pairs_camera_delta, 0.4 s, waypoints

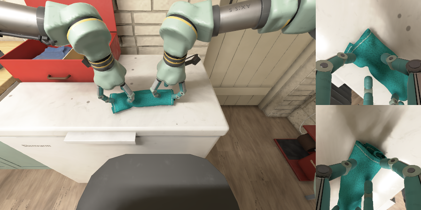R 32 -51 497, -8 48 87, -2 87 -49, 50, tips 0 -33 147, 28 16 147, -28 16 147. L -131 -35 482, 6 49 87, 3 -87 49, 54, tips 0 35 147, 30 -18 147, -30 -17 147. Base. Head 0 48. Camera 400, 0 -67 -75

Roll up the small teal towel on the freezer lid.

R: position x=+17 y=-14 z=-25 rotation rx=-4.6 ry=+1.4 rz=+5.8 grip=+1 thumb thumb_x=+0 thumb_y=+0 thumb_z=+0 index index_x=+0 index_y=+0 index_z=+0 middle middle_x=+0 middle_y=+0 middle_z=+0 | L: position x=+3 y=-15 z=-17 rotation rx=-2.9 ry=+6.0 rz=+10.5 grip=+10 thumb thumb_x=+0 thumb_y=+6 thumb_z=+0 index index_x=+4 index_y=-2 index_z=+0 middle middle_x=-5 middle_y=-3 middle_z=+0
